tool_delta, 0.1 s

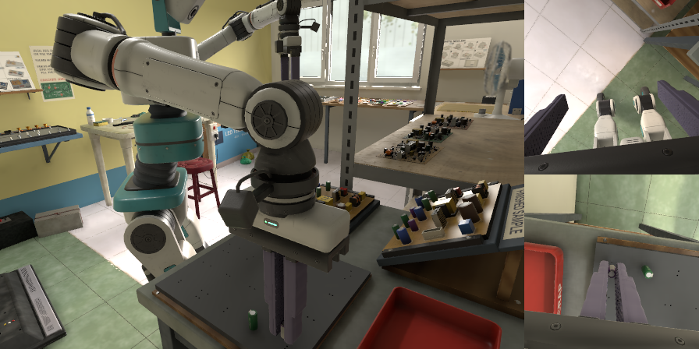R 18 307 306, -1 100 0, -78 0 63, 11. L 90 99 1109, 0 100 0, 16 0 -99, 128. Base. Camera 1217, -1 34 94, 100 4 0

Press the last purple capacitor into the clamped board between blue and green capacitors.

R488506467500500489490 L500500500 B500500500
